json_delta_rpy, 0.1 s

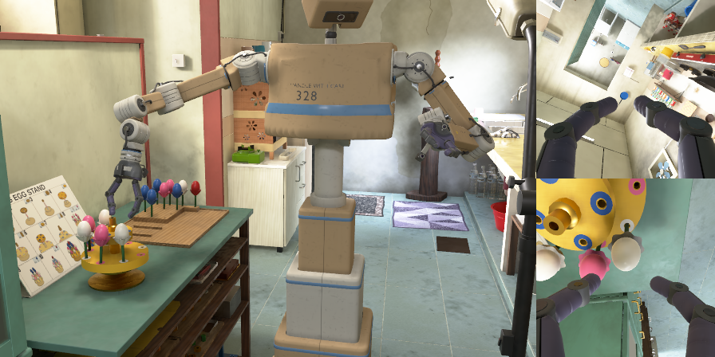R 475 -536 243, 32 -8 -94, 21 98 -1, 50, tips 0 -34 146, 0 33 147. L 517 327 467, 99 4 -14, -10 85 -52, 16, tips 0 16 146, 0 -16 147. Base. Camera 1847 226 691, -95 -23 -23, -23 97 -1

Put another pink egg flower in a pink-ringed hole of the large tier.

{"right": {"grip": 0.40}}
